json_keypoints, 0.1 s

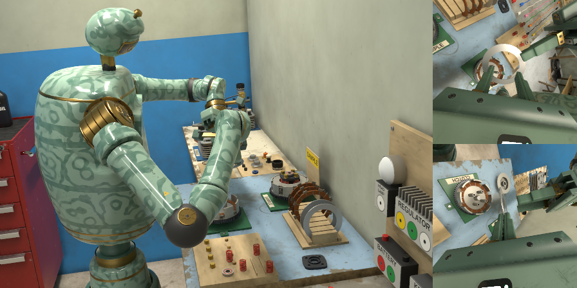R 360 -87 1068, 1 76 -65, 1 65 76, 1. L 361 -14 1066, 0 -64 -77, -70 -54 46, 46. Base. Camera 186 -1340 1519, 11 94 -31, 99 -14 -7
{"right": {"points": [358.8, -178.7, 1145.5, 360.2, -94.1, 1059.8, 360.5, -80.4, 1076.0]}, "left": {"points": [360.8, 63.2, 1158.1, 337.5, -31.6, 1081.0, 383.7, 4.1, 1051.0]}, "base": [0.0, 0.0, 0.000]}

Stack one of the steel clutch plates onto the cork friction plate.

{"right": {"points": [359.1, -179.1, 1145.2, 360.2, -93.8, 1060.2, 360.3, -80.7, 1075.7]}, "left": {"points": [360.8, 63.1, 1158.0, 337.7, -31.5, 1080.8, 383.5, 3.9, 1051.1]}, "base": [0.1, 0.0, 0.000]}
